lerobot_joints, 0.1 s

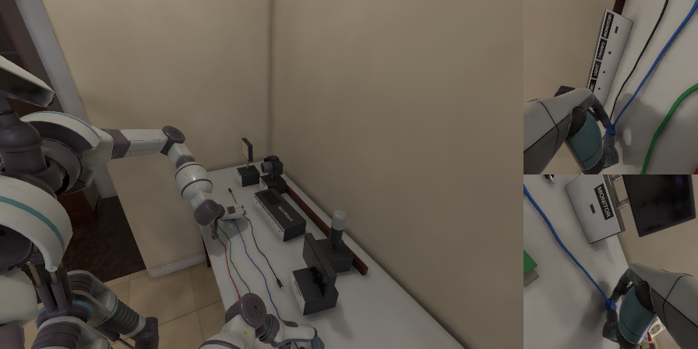R joints 39 61 -61 119 -1 -81 50, 577 -391 15, 12 -58 -80, 99 5 10, 5, tips 23 39 133, 27 75 135, 9 55 82. L joints 75 50 -107 122 8 -102 74, 539 292 19, 5 65 -76, -99 -4 -10, 6, tips 23 -39 132, 27 -74 135, 9 -55 82. Torso joints 557. Base. Camera 362 -608 805, 30 81 -51, 94 -35 -1
{"right_j1.pos": 38.8, "right_j2.pos": 60.9, "right_j3.pos": -60.9, "right_j4.pos": 118.8, "right_j5.pos": -1.5, "right_j6.pos": -80.9, "right_j7.pos": 49.8, "right_grip.pos": 4, "right_thumb_x.pos": 23.2, "right_thumb_y.pos": 39.1, "right_thumb_z.pos": 132.5, "right_index_x.pos": 26.7, "right_index_y.pos": 74.9, "right_index_z.pos": 135.3, "right_middle_x.pos": 8.5, "right_middle_y.pos": 54.6, "right_middle_z.pos": 82.5, "left_j1.pos": 75.0, "left_j2.pos": 50.1, "left_j3.pos": -107.0, "left_j4.pos": 121.7, "left_j5.pos": 8.1, "left_j6.pos": -102.4, "left_j7.pos": 74.4, "left_grip.pos": 5, "left_thumb_x.pos": 22.6, "left_thumb_y.pos": -38.6, "left_thumb_z.pos": 132.3, "left_index_x.pos": 26.6, "left_index_y.pos": -74.5, "left_index_z.pos": 135.2, "left_middle_x.pos": 8.8, "left_middle_y.pos": -54.7, "left_middle_z.pos": 82.2, "t1.pos": 556.7, "forward.pos": 0.0, "left.pos": 0.0, "turn_left.pos": 0.0}

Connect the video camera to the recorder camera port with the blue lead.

{"right_j1.pos": 41.0, "right_j2.pos": 60.5, "right_j3.pos": -61.1, "right_j4.pos": 121.7, "right_j5.pos": 1.2, "right_j6.pos": -84.2, "right_j7.pos": 45.1, "right_grip.pos": 0, "right_thumb_x.pos": 25.1, "right_thumb_y.pos": 48.1, "right_thumb_z.pos": 128.5, "right_index_x.pos": 28.6, "right_index_y.pos": 64.9, "right_index_z.pos": 130.3, "right_middle_x.pos": 8.5, "right_middle_y.pos": 54.6, "right_middle_z.pos": 79.8, "left_j1.pos": 77.1, "left_j2.pos": 51.9, "left_j3.pos": -107.3, "left_j4.pos": 124.0, "left_j5.pos": 10.0, "left_j6.pos": -101.3, "left_j7.pos": 70.0, "left_grip.pos": 0, "left_thumb_x.pos": 25.1, "left_thumb_y.pos": -47.2, "left_thumb_z.pos": 129.3, "left_index_x.pos": 28.2, "left_index_y.pos": -66.0, "left_index_z.pos": 131.2, "left_middle_x.pos": 8.8, "left_middle_y.pos": -54.7, "left_middle_z.pos": 79.5, "t1.pos": 557.2, "forward.pos": -0.1, "left.pos": -0.1, "turn_left.pos": 0.0}
